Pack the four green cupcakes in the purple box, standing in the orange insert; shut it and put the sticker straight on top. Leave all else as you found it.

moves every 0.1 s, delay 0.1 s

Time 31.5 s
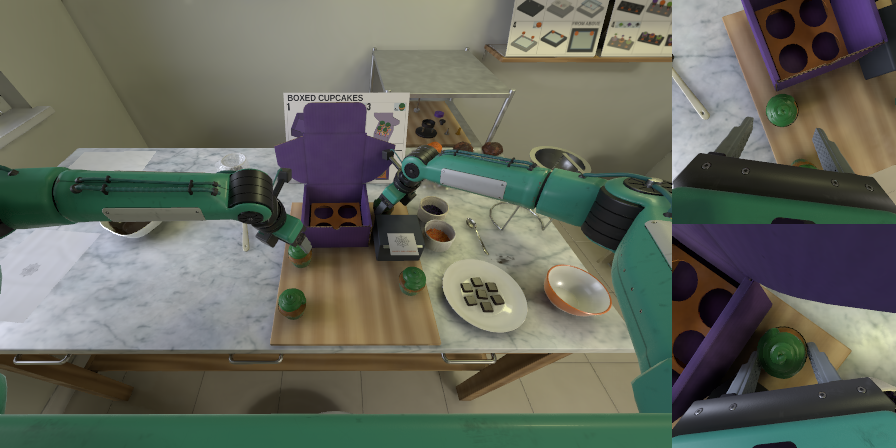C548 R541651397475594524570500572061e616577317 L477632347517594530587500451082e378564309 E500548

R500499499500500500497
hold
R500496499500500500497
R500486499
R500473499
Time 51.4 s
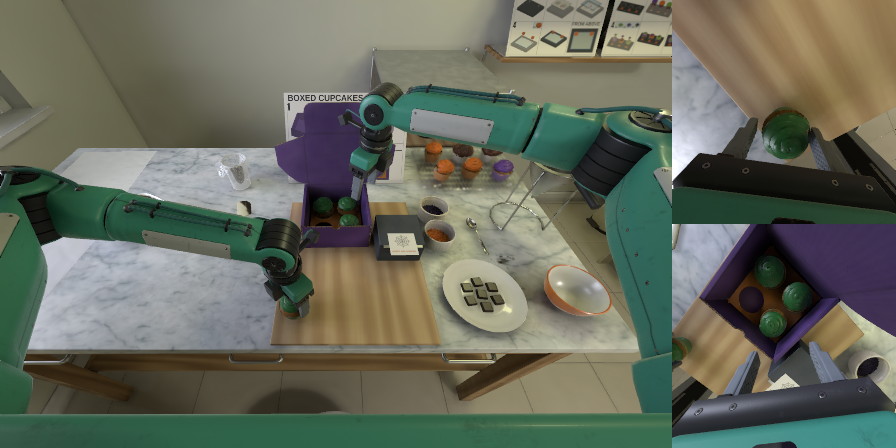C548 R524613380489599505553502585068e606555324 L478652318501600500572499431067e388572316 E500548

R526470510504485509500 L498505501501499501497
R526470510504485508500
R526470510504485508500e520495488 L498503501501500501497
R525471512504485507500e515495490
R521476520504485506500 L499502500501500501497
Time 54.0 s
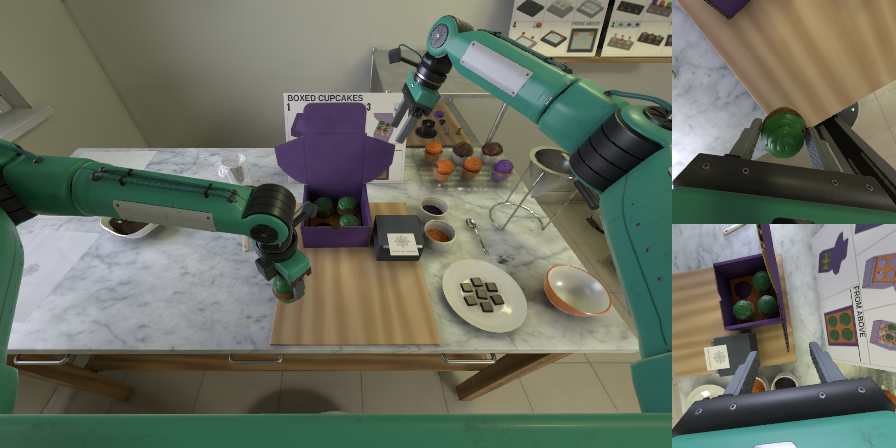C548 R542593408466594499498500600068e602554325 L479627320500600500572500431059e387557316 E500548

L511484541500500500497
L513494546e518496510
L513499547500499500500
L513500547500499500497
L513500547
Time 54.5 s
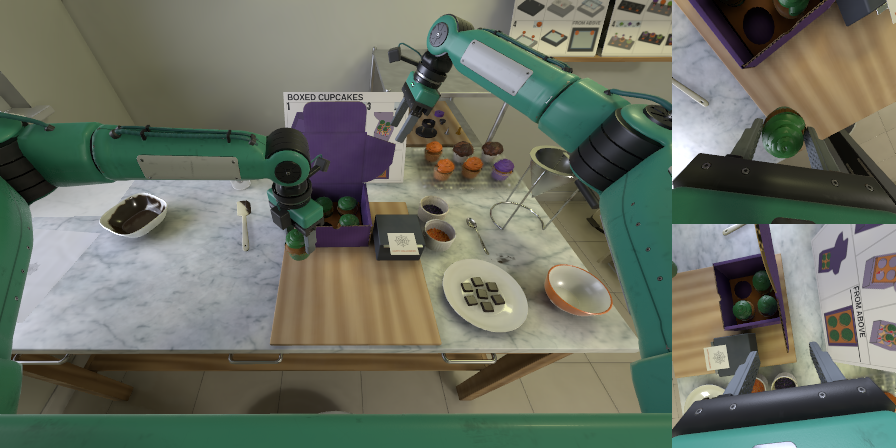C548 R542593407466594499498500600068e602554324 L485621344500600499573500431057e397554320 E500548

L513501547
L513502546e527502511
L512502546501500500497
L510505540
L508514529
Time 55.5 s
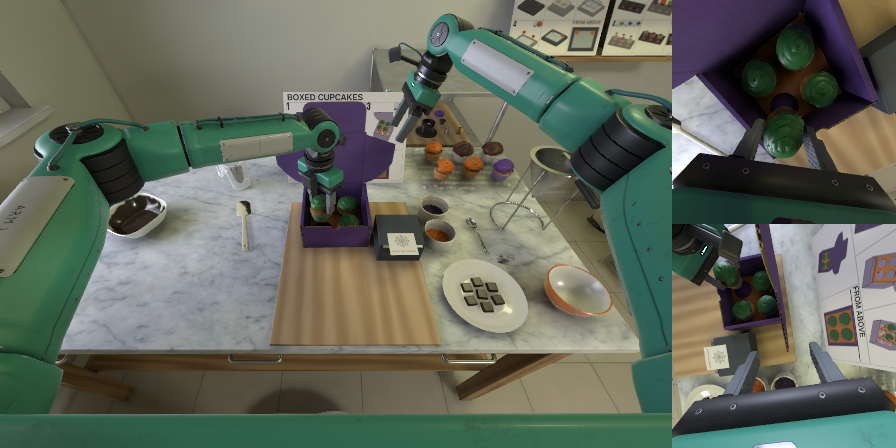C548 R542593407466594499498500600068e602554324 L493632376500600499573500431054e415562327 E500548

hold
hold
L499509499500500500497
L499521499e505510501
L499528498
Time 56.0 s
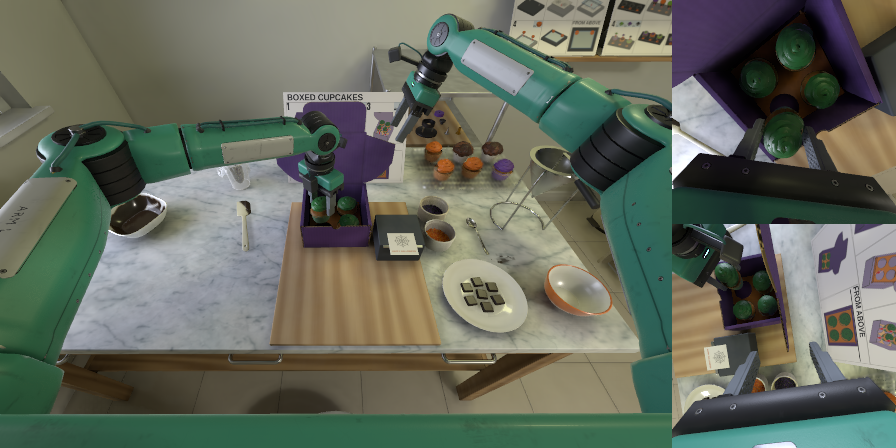C548 R542593407466594499498500600068e602554324 L493635376500600500573500431053e415564328 E500548

L500528499
L500525499
L500520499
L500516498
L499515498501500500516
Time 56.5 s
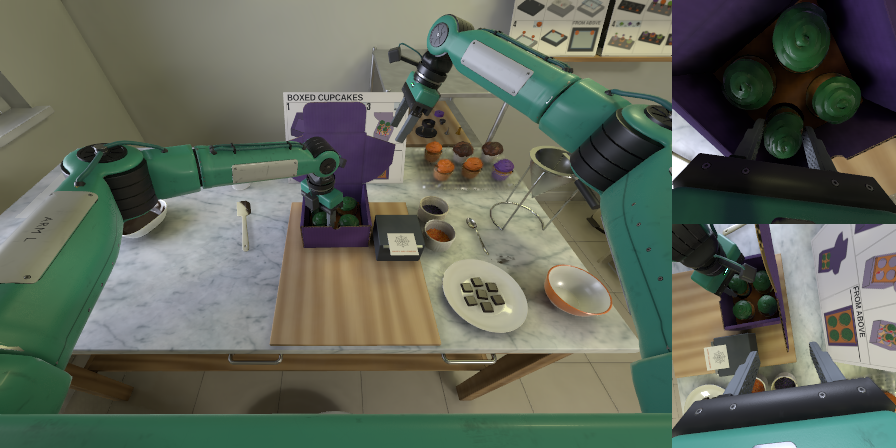C548 R542593407466594499498500600068e602554324 L493649376500600500573500431052e417572327 E500548

L499509499
L499504499500500500500
hold
hold
hold
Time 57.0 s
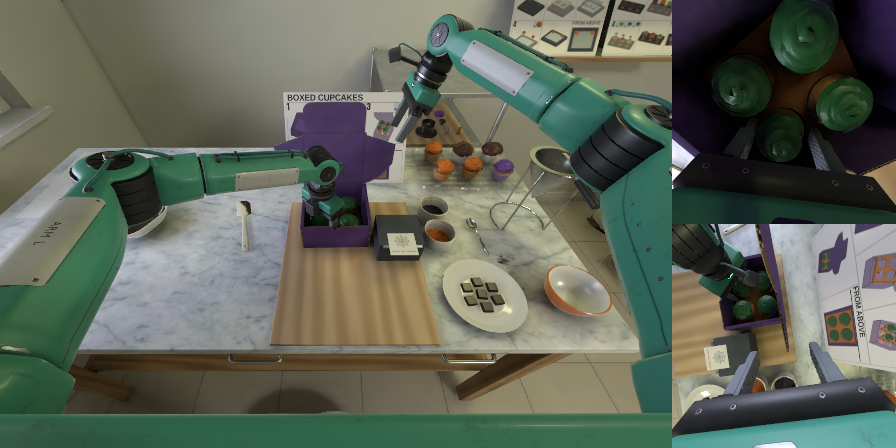C548 R542593407466594499498500600068e602554324 L493653376500600500573500431068e417573327 E500548

hold
hold
R500499498500500500460 L499486499e501493501
R500499498500500500460 L499472499e500484502
R499499498500500500466 L499459499e499479502
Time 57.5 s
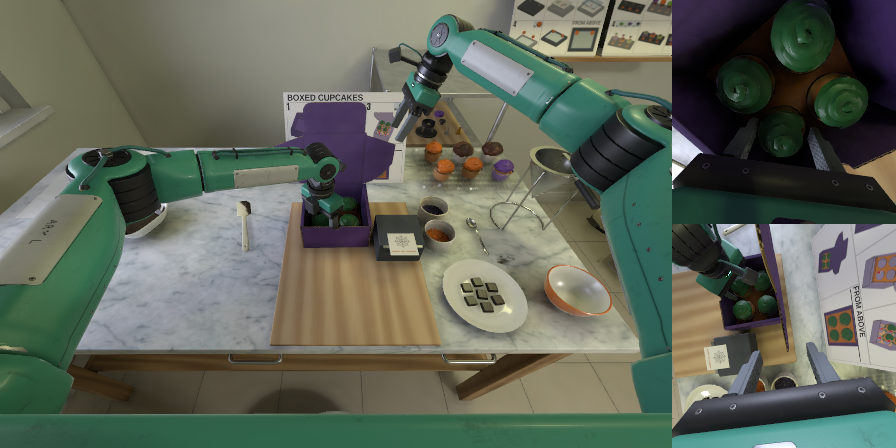C548 R542593407466594499498500600038e602554324 L493647376500600500573500431068e416569327 E500548

L499454498e496479500
R499498499 L494451500501503498500e491478499
L488453502502506497460e485481496
L481457505503510495460e478484493
L475464506504513493461e470489489
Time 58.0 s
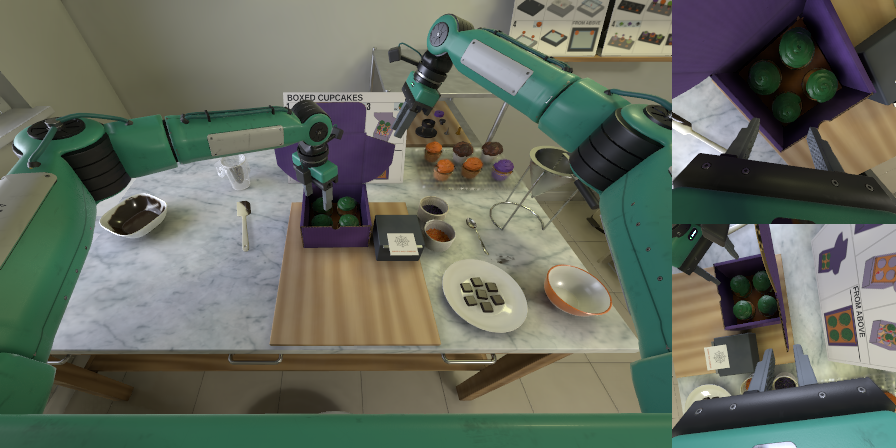C548 R542593407465594499498500600026e602554324 L488622378504600503566499425043e408558325 E500548

L472467507504515492500e468494487
L472469507504515492500e471495487
L473469507504515492500
L473469507505515492500
L474470508505515492500
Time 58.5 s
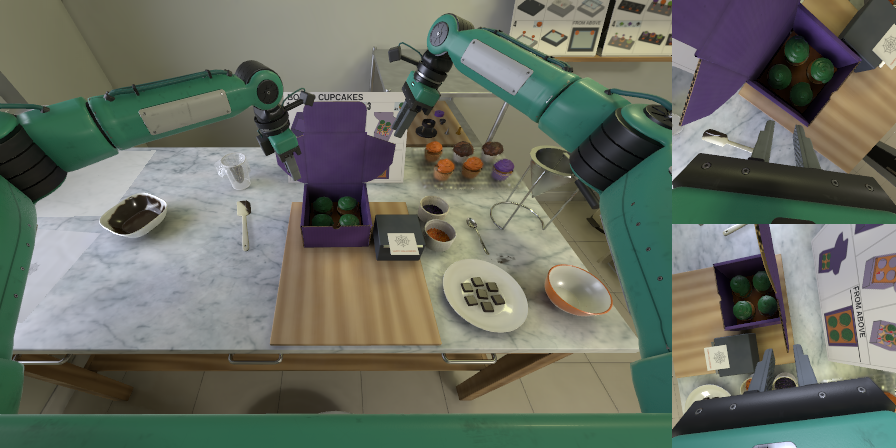C548 R542593407466594499498500600026e602554324 L474605382521597508542498409026e391554317 E500548

R500499498 L475471510504515492500
L479476519503516493500
L484483529502516495500
L492492537501515498500e528500517
L498499539501513499500e537499521
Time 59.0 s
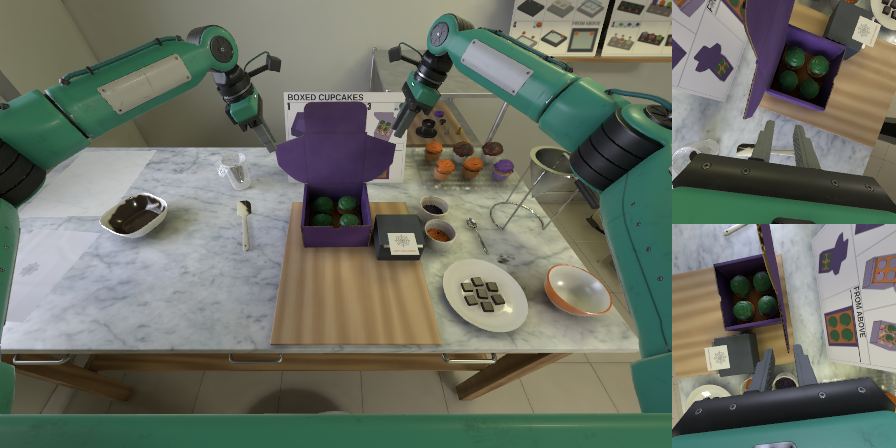C548 R542593407466594499498500600026e602554325 L463595396534594504514499401026e391555318 E500548

L501501532501510500500
L501501522501507500500
L501499510
hold
hold
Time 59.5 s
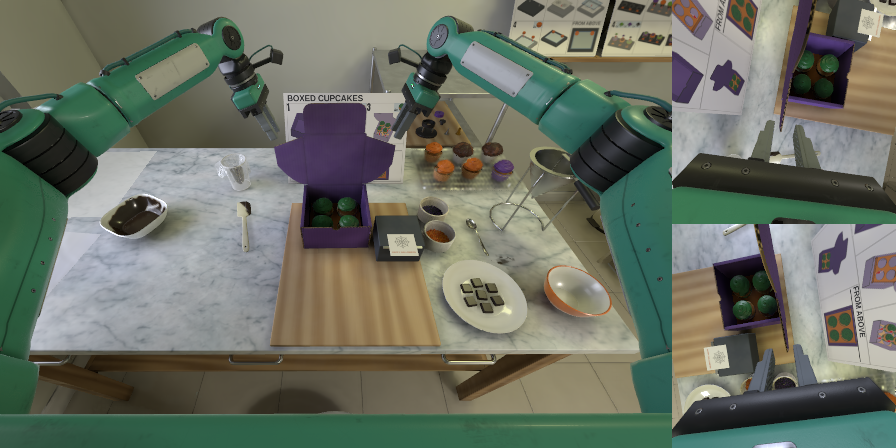C548 R542594407466594499498500600026e602554324 L463596406535594501503500400026e401555322 E500548

L500499499
hold
R500501499 L501501499
R498509500 L503509500
R495518501500500500497 L506519500500500500497
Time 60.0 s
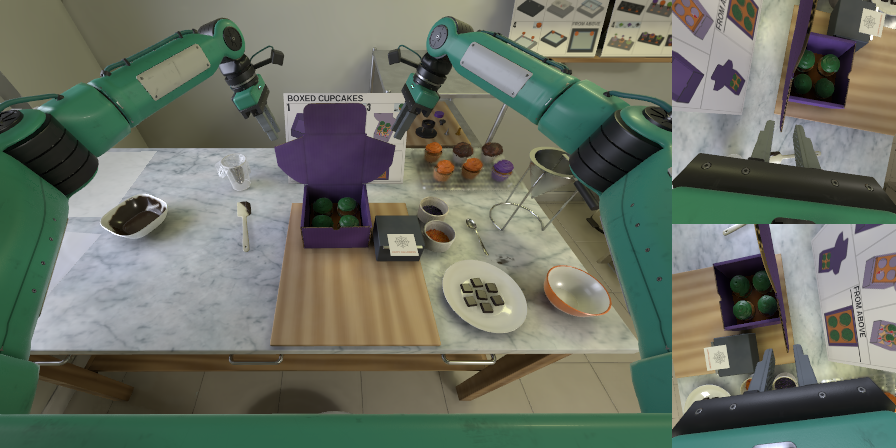C548 R542595408466594499498500600026e602555325 L464598407534594501503500400026e402556323 E500548

R493524500 L508524500
R492524499501500500497 L508524500500500500497
R492521498e492509503 L508520499500500500497e507508503
R493515498500500500497 L507516498500500500497e508506503
R497507498 L503507498501500500497
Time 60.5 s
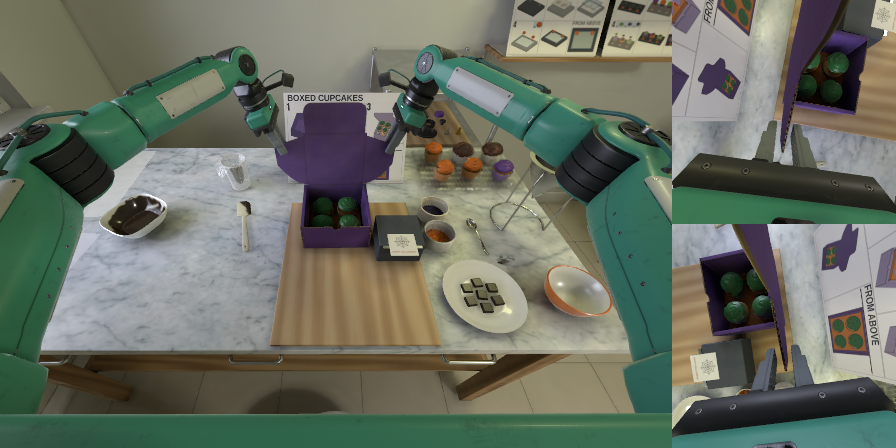C548 R538607408466594499498500600018e600560325 L468609407534594501503500400019e404560324 E500548

R499502498500500500497 L501502498500500500497
L500499498500500500497
R500499498501500500497 L500499499500500500497
L500499499500500500497
R500499499500500500497 L500499498500500500497
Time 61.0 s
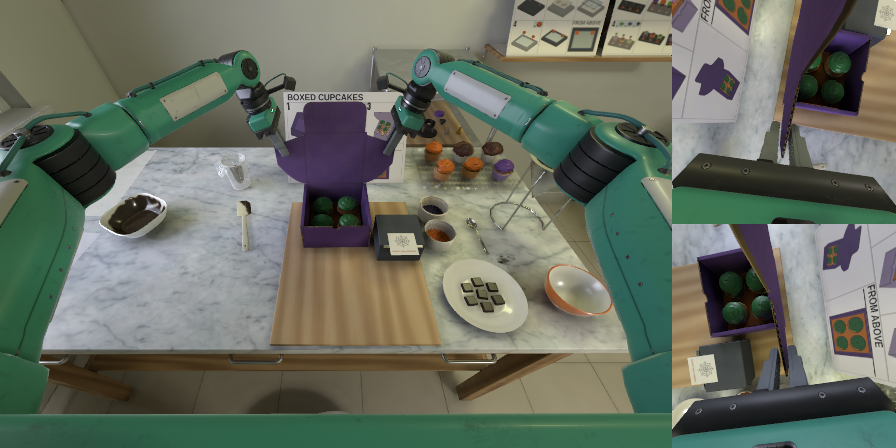C548 R538607408466594500498500600012e600560325 L468610407534594501503500400011e404561324 E500548

L500499498500500500497
R500499498500500500497
R500499498 L500499499500500500497
hold
hold
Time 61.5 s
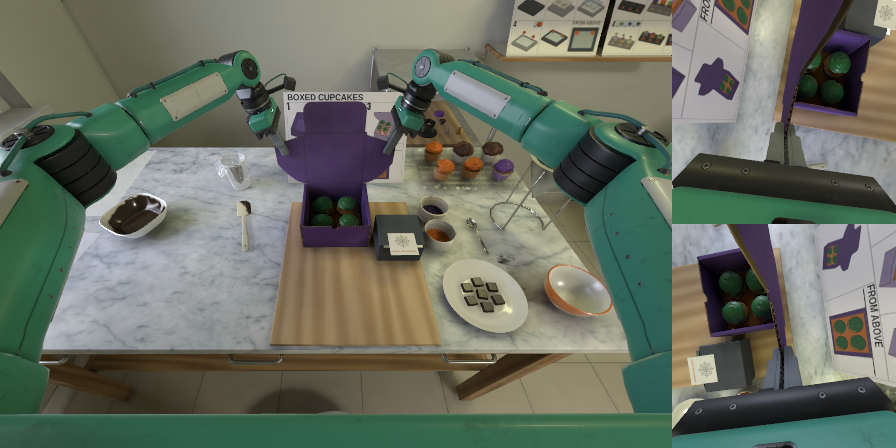C548 R538608408466594499498500600003e600560325 L468610407534594501503500400003e405561324 E500548

L500498498
hold
L500498498501500500506
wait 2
L500498499500500500500
hold
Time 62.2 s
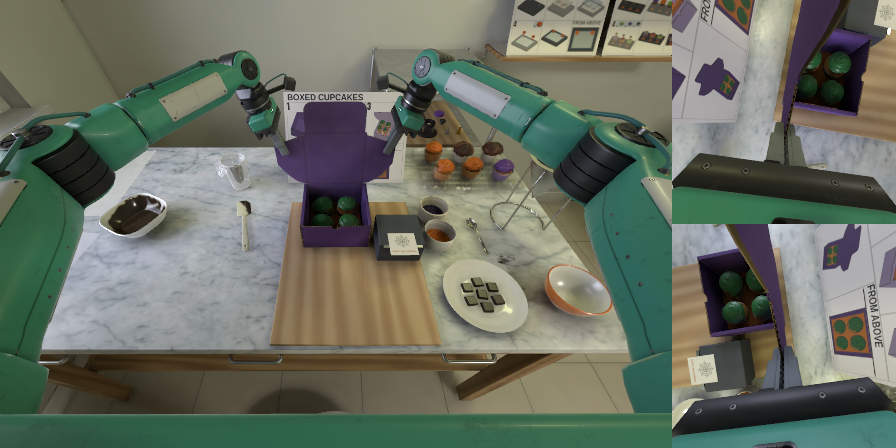C548 R538608408466594499498500600003e600560325 L468610407534594501503500400003e404561324 E500548

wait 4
R499499498 L500498498
L500497498
hold
R499499498
hold
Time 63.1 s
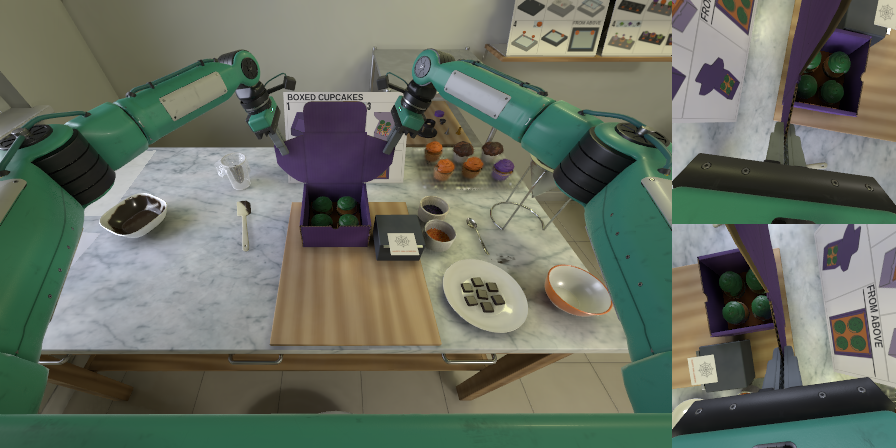C548 R538607408465594499498500600003e600560325 L468609407534594501503500400003e404561324 E500548

L501498498500499500500
R499499496500503500500 L501498496500496500500
R499499494500508500500 L501499495500492500500
R498498492500512500500 L501499493500488500500
R498498491500515500500 L502499491500485500500
R498498491500517500500 L502499491500483500500
